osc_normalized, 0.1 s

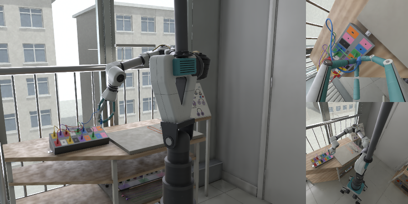R 561 -7 159, 41 14 -90, -91 9 -40, 10, tips 0 -7 198, 17 10 200, -7 3 199. Base. Camera -627 870 533, 65 -74 -18, -75 -66 -1

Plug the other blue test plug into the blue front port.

[0.020, 0.004, -0.043, 0.000, 0.000, 0.000, 1.00, 0.000, 0.000, 0.000, 0.000, 0.000, 0.000, 0.000, 0.000, 0.000, 0.000, 0.000, 0.000]
